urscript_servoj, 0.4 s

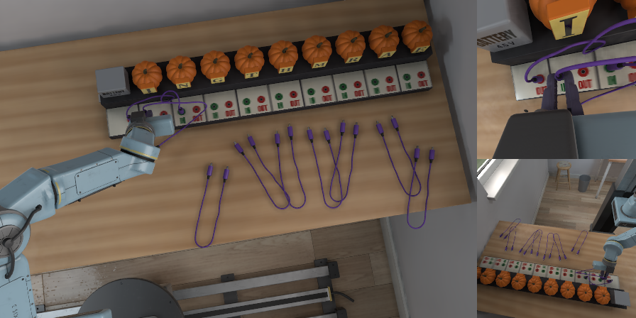R joints 6 53 -39 97 89 52 -122, 653 -284 79, 67 0 -75, -1 -100 -1, 11. Torso joints 530. Base. Camera 330 -474 1200, 15 -3 -99, -17 -99 0
servoj([0.1098, 0.9226, -0.6890, 1.6901, 1.5597, 0.9158, -2.1320])
rq_move(216)
set_torso([0.530])
set_base([0.000, 0.000, 0.0000])

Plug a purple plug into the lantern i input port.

servoj([0.1154, 0.9380, -0.6831, 1.6843, 1.5753, 0.9160, -2.1451])
rq_move(255)
